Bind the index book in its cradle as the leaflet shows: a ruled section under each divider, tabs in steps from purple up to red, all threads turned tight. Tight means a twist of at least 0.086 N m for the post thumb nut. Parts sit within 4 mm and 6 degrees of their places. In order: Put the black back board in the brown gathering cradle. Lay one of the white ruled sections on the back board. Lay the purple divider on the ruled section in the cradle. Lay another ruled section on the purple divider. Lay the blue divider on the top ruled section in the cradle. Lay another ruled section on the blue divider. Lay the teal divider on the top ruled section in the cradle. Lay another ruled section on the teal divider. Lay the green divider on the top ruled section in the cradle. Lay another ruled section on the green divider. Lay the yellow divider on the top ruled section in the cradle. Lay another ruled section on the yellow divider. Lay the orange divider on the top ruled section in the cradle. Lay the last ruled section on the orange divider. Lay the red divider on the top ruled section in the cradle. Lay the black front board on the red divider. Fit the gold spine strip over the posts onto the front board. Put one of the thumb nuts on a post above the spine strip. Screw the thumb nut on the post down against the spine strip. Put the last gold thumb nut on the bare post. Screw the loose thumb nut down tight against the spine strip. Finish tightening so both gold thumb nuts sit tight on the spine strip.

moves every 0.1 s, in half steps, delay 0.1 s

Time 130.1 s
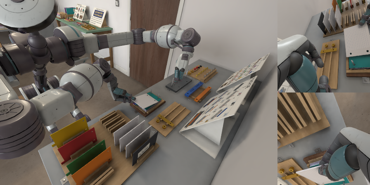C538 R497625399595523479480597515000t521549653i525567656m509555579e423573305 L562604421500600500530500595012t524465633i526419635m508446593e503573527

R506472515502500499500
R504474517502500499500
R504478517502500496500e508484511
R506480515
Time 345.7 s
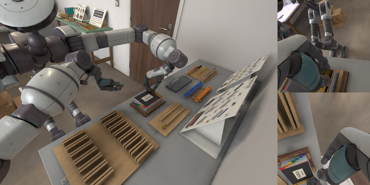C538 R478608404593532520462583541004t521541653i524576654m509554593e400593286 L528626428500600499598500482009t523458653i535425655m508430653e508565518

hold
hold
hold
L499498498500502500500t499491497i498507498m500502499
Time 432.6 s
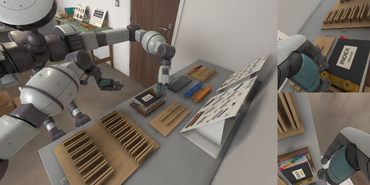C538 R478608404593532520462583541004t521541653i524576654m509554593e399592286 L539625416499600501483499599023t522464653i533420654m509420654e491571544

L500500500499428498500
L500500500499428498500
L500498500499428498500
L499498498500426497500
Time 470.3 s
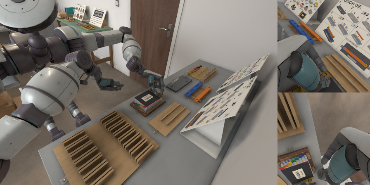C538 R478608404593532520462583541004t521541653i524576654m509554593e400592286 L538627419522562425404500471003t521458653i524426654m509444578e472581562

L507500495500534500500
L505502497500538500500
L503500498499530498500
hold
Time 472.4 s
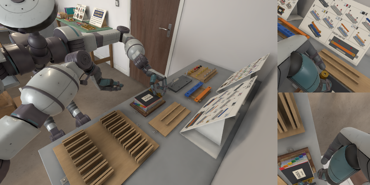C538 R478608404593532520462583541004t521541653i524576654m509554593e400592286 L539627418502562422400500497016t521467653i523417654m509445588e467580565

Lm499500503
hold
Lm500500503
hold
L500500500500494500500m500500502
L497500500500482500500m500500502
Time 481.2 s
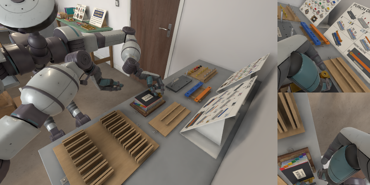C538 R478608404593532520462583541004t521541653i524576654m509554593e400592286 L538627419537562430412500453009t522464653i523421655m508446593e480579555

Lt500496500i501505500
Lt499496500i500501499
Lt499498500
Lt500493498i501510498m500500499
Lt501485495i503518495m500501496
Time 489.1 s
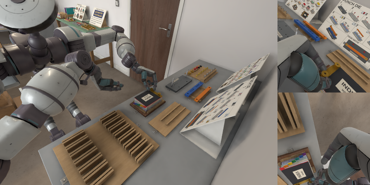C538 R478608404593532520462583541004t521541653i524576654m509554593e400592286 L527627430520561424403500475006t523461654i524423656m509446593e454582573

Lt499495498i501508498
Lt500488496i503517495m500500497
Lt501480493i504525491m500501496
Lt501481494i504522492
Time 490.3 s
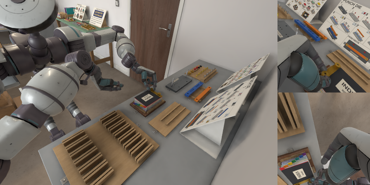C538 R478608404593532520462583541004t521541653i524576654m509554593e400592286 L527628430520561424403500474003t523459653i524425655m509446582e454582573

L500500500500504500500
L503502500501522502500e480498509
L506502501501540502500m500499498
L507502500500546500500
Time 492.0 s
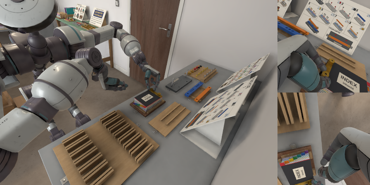C538 R486608406587541526452584527000t521547653i524572655m509554593e407586290 L528627430491562422401500511006t522460653i523423656m509444578e451575574

R563496509477478516500t500504500i500496500 L492498503500476500500t500508500i499493499m500501506
R561496511477476516500i500496500 L493494507500468500500t499506500i499493499m500501505
R561496511477476516500t500500499 L493492507500466500500i499496500m500501510
R561496513478478513500t501508498i501492498m500500499 L492494506500470500500m500500508
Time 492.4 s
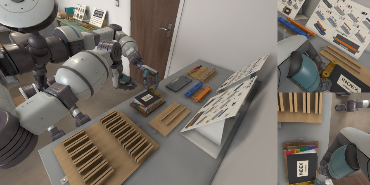C538 R501608408574558534438579500000t521550654i525568655m509554593e422574304 L527626432506562422400500492016t522467653i523416654m509445583e448582575

R559500514479482512500t501505499i501496499m500499496 L495496503500478500500i500501500m500500506
R558504516481484511500t500505499 L498498501500488500500i500502500m500501504e506510498
R554510521484486509500m500500496e541462562 Lm500500503
R552514525486488508500i500496499m500500497e535452561 L500500500
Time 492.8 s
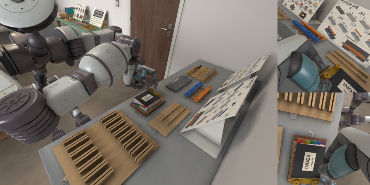C538 R512608411564569534433572481000t521551653i525567655m509553590e430569314 L526625432517562423402500478016t522467653i523416654m509446590e449583575

R549514524487490506500m500501497e531446561
R549516524490490507500m500501497e528444564
R549514524489490505500i501496499e528456568
R548516523489490505500e531484569
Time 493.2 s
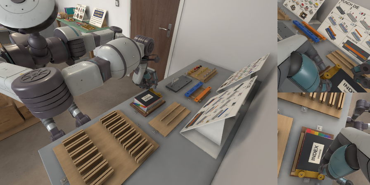C538 R524613417555577533431564467000t521551653i525567655m509555586e439556332 L526625432517562423402500478016t522468653i523417655m509446592e449583575

R546516524490490507500e527496566
R539516521491492504500t501503499i501497499e525500560 L500500500e497504500
R528508515494494502500
R515508507496496501500 L498500501500498500500
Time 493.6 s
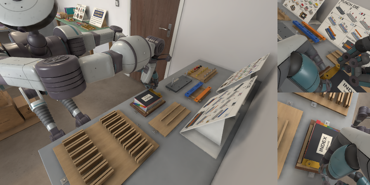C538 R533616422549582531430558458000t521551653i525567655m509555585e444557344 L526626432517562423402500478016t522468653i523417655m509446592e449584575

R508498501
L499500498
hold
hold
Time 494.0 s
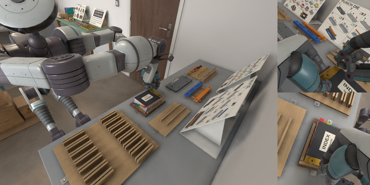C538 R534617423548582531431557456000t522551653i525567655m509555585e445556346 L526625432518562423403500477016t522468653i523417655m509446592e449584575

R500504500
R500510500
R501516502
R501520502500502500500
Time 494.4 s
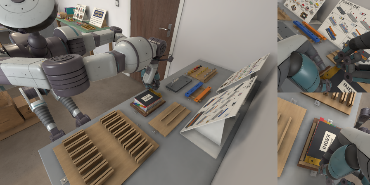C538 R534619423548582531431557456000t522551653i525567655m509555585e445557346 L526625432518562423403500477016t522468653i523417655m509446592e449584575

R502522499
R502522499t500503498
R502518499i500498499
R500516500
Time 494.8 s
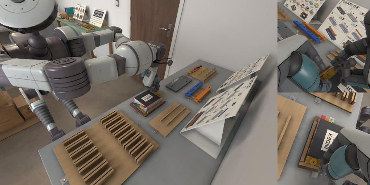C538 R535623423549582530431557457000t521550653i525567655m509555585e445560346 L526625432518562423403500477016t522468653i523417655m509446592e449584575

R500514500t500503499
R500510500
R500506500
R500508500
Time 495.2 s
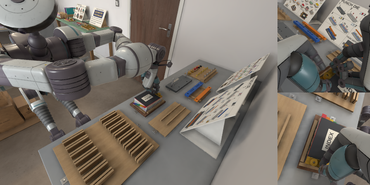C538 R534625423549582530431557457000t521550653i525566655m509555585e445561345 L526625432518562423403500477016t522468653i523417655m509446592e449584575

Rt500503499
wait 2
R503506500i500501500 L502502499t500499500
R503508500 L502504496t500494499i500505499m500500499
R503510500 L503506493t500499500i500501500m500500501
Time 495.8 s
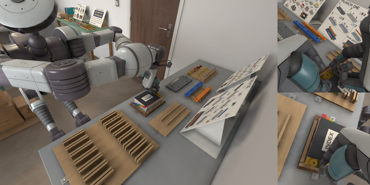C538 R534625422549582530431557457000t521549653i526565654m509555585e445561345 L526626432518562423403500477015t522467653i523417655m509446592e450584575

R503512500t500503499 L503506493t500496499i500503499m499500500
Ri500502501 L504508492t500502501i500499501m500500501
R504512502t500503498 L504508492
R504514502i500503501 L503506493500502500500
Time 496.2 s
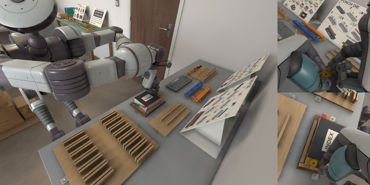C538 R534626422549582530431558456000t521548653i526564654m509555585e445561345 L527626431518562423403500477011t522464653i523420654m508446593e452584574

R504516502 L502504496
Rt500504499 L503504498
Rt500504499i500506502
hold
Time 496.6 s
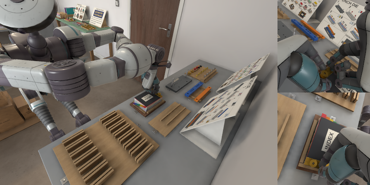C538 R534626423549582530431558456000t521547653i526562653m509555585e445561345 L527627430517562423402500478014t522466654i523418655m509446593e453584573

R506512501t500504499
Lt500500499
Rt500503499
Lt499500499
L504504499
Ri500507502
Lt500500501
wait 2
Lt499498500i500505500
Rt499502498 Lt499494500i500506500
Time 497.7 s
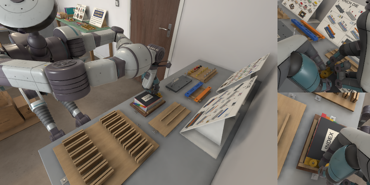C538 R534626423549582530431558456000t521547652i527562653m509555585e445561345 L527627430517562423402500478013t522466654i523418655m509446593e453584573

Li501507500
Lt499494500i500502500
Lt499494499i500501499
Ri499508503 Lt499494499
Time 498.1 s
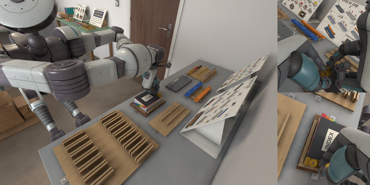C538 R534626423549582530431558456000t521546651i527562653m509555585e445561345 L527627430517562423402500478006t523461654i523423656m509446593e453584573

Lt499495498i501509498m500500499
Lt500487496i503518495m500500496
Lt501480493i504526492
Lt500483495i503520494m500500496
Lt501482494i504520493m500500496
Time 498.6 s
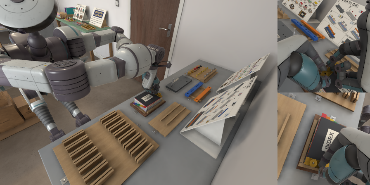C538 R534626423549582530431558456000t520546651i527562653m509555585e445561345 L527627430517562423402500478003t523459653i524425655m509446589e453584573

Lt501479493i504522492m500500496
Lt501477492i504525491m500500496
Lm500500496
Lm500500496
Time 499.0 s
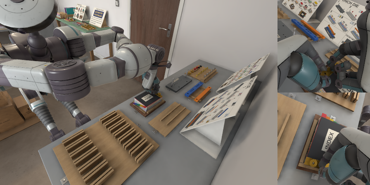C538 R534626423549582530431558456000t520546651i527562653m509555585e445561345 L527628430517562423402500478003t523459653i524425655m509445584e453584573

Lm500500496
hold
Lm500499497
hold
hold
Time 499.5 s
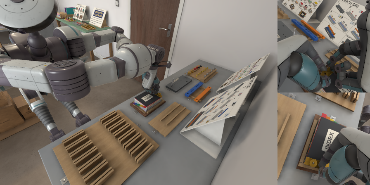C538 R534626423549582530431558456000t520546651i527562653m509555585e445561345 L527627430517562423402500478003t523459653i524425655m509444579e453584573

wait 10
L504502499500514500500
L507504500501528502500
L508504501501536502500
L507504500500536500500
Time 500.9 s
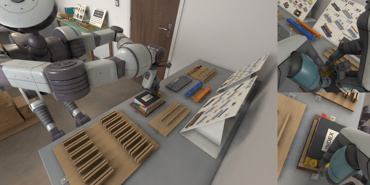C538 R534626423549582530431558456000t520546651i527562653m509555585e445561345 L527627430507562422400500491004t523459653i524425656m509444579e451581574

L506504498498536501500
L505504494498534501500e513464494
L504504492498520501500e513480494
L501504492498508501500t502483494i504521492e508494497
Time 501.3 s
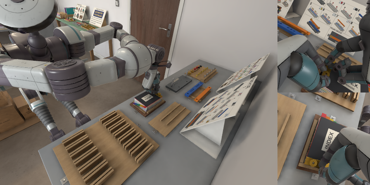C538 R534626423549582530431558456000t520546651i527562653m509555585e445561345 L528627431489562422401500514003t522458653i524425656m509444579e451574574

L499504491i503519493m500500501e504500499
Li503520493
Lt502481494i504521493
Lt502480493i504522492m500500501
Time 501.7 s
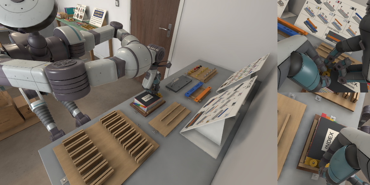C538 R534626423549582530431558456000t520546652i527562653m509555585e445561345 L528627431489562422401501515003t523458653i524425655m509444579e451574574

Rt500502500
Lt502478493i504524491
hold
Lt502478492m500500499
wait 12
Lt502481493i504521492
Lt501492498i502509498
Lt500501500i500499500
hold
Lt500501500
Rt500503499 L500504493i500500499
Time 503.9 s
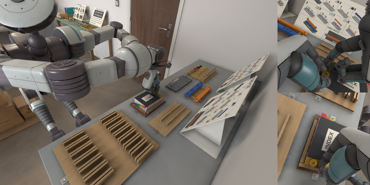C538 R534626423549582530431558456000t520546652i527562653m509555585e445561345 L528627430488562422401501515006t522460653i523423656m509444579e451574574

Lt501502500i500499500
Lt500506500i499495500m500500502
Lt500506500i499494500m500503505
Lt499503500m500501509
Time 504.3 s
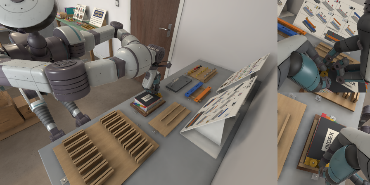C538 R534626423549582530431558457000t520546652i527562653m509555585e445561345 L528627430487561422401500516010t522463653i523421655m509445580e452574574

Li499495499m500500505
L500504500501488502500m500500504
L497504502501472502500m499500503
L497502502500464500500
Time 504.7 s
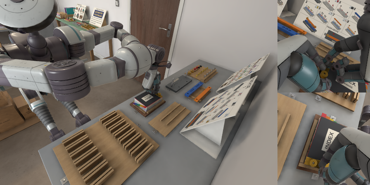C538 R534626423549582530431558457000t520546652i527562653m509555585e445561345 L527627430492562422401500510013t522465653i523418654m509446587e451578575

Rt500502499 L497500500500462500500i500501501m500500503
L496500498500462500500i500503501m500500503
L496500498502462499500
L499500498502474499500m500499502
